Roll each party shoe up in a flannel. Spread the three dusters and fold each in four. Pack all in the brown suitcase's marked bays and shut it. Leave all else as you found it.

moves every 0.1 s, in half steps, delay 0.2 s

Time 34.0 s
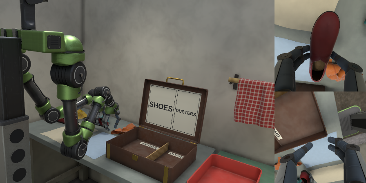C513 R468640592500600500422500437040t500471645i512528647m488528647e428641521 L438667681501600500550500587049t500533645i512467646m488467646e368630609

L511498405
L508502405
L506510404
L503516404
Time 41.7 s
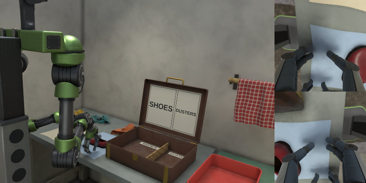C513 R437682595500600500441500419030t500476645i512523647m488523647e425639496 L409682615500600500559500581033t500525645i512475646m488475647e319639572

R498510499 L498510499t500495499i500503500m500504499
Lt500501501i500500501m500500501
L501502498
hold
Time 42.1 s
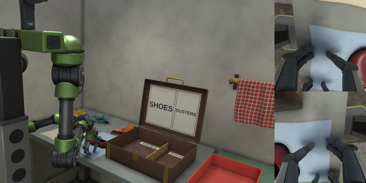C513 R437684595500600500441500419030t500476645i512523647m488523647e425639495 L409684615500600500559500581028t500522645i512477646m488478646e319639571

hold
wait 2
R500502500 L498502499
R500504500 L498504499
R500506500 L498506499
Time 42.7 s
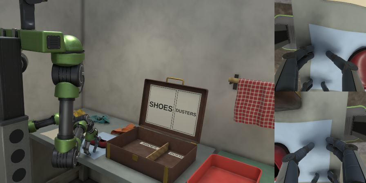C513 R437684595500600500441500419030t500476645i512523647m488523647e425639495 L410684615500600500559500581030t500524646i512476647m488477647e319639571

R500506497 L498508499
R500508497 L498508499
Li500501500
hold
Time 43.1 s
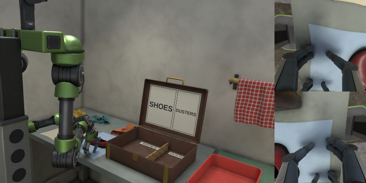C513 R437685595500600500441500419029t500476645i512523646m488523646e425639495 L410685615501600500559500581030t500524646i512477647m488477647e319639571

hold
Ri500501501m500501501 L500504500
Lt500501500m500500499
R500504500t500500501
Ri500502501 L498506499
Rm500502501 Lm500499500
Lt500501500m500500501
Rt500499500
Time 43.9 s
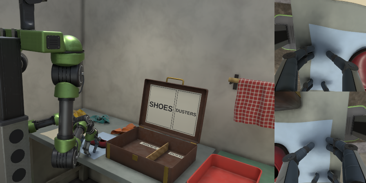C513 R437685595500600500441500419029t500477646i512523646m488523647e425639496 L410685615500600500559500581030t500524645i512477646m488477646e319639571

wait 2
Rt500505500i500495500m500495500 Lt500496500i500504500m500504500
L500504500
Rt500505500m500495500 Lt500495500i500504500m500504500
R500504497t500505500i500495500m500495500 Lt500496500i500504500m500504500
Rt500505500i500496500m500495500 Lt500496500i500504500m500504500
Rt500505500i500496500m500495500 L498506499t500496500m500504500
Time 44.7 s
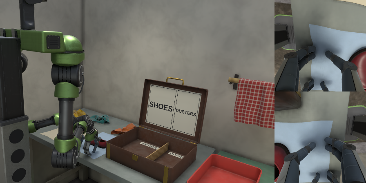C513 R437685596500600500441500419021t500480646i512519646m488519646e425639496 L410685615501600500559500581023t500521645i512481646m488481646e319639571

R500506497t500505500i500496500m500495500 Lt500496500i500504500m500504500
Rt500505500i500496500m500495500 Lt500496500m500504500
Rt500505500i500496500m500495500 Lt500496501i500504501m500504501
Rt500505500i500496500m500495500 Lt500496501m500504501
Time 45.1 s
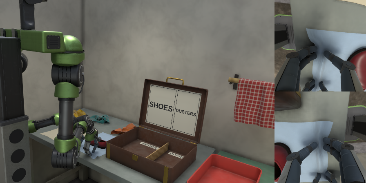C513 R437685595500600501441501419012t500485646i512515646m488514647e425639495 L410685615501600500559500581015t500517645i512485646m488485646e319639571

Rt500506500i500495500m500494500 Lt500496500i500504500m500504500
Rt500506500i500495500m500494500 Lt500494500i500505500m500505500
R500504497t500505500i500495500m500494500 L497506500t500494500i500505500m500505500
Rt500501500i500495500m500494500 Li500504500m500505500
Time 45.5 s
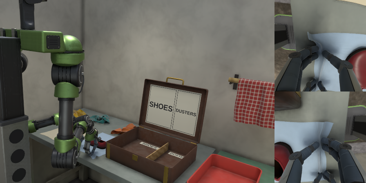C513 R437685595500600501441501419003t500490646i512510646m488510647e425639495 L410685615501600500559499581007t500513646i512488647m488489647e319639571

R500506497i500494500m500498499 Lt500500499i500505500m500506500
Ri500494500m500499499 Li500506500m500506500
Ri500493499 Lm500506500
Rt500513494i500492496m500489496 Li500506500
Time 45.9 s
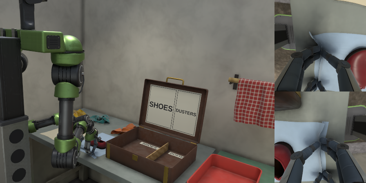C513 R437685595500600501441501419000t500491647i512507647m488508648e425639495 L410685615501600500559499581000t500509646i512492647m488494647e319639571

Rt500523488i500485491m500481491 Lt500494498i500504498m500504498
Rt500530481i500479487m500475487 Lt500483493i500512494m500512494
Lt500473486i500519489m500519489
R500504497 Lt500472484i500521488m500520488
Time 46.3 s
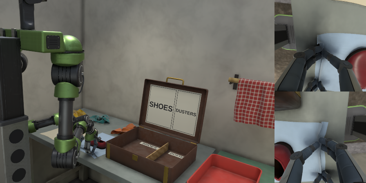C513 R437685595500600501441501419000t500491646i512505647m488507647e425639495 L410685615501600500559500581000t500512646i512496647m488498647e319639571

Rt500528483
R500504497
L498504499m500517490
R500506497 Lt500481488
